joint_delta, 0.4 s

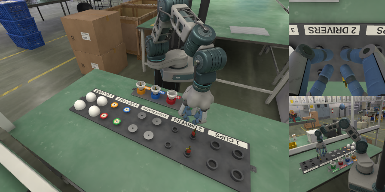R joints 66 -79 30 87 0 63 0, 547 -52 109, -1 0 -100, 97 23 -1, 26, tips 0 -22 157, 23 0 157, 0 23 158, -22 0 157. Torso joints 538. Base. Camera 926 -265 575, -75 3 -66, 7 100 -3

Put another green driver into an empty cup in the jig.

R453542554452503488502501t500500500i500500500m500500500r500500500 B500500500
